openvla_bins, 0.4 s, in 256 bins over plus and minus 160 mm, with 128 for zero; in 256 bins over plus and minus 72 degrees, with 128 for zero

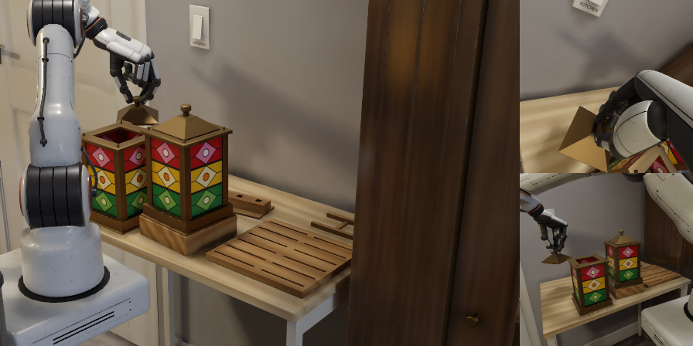R -324 -202 2070, 3 92 40, 100 -5 3, 12, tips 21 50 176, 34 81 178, 8 84 178, -14 61 80, -31 59 73. Base. Camera 850, 1 -93 -38

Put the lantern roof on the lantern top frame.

124 115 47 128 164 142 1 128 128 128 128 128 128 128 128 128 128 128 128 128 128 128 128 128 128
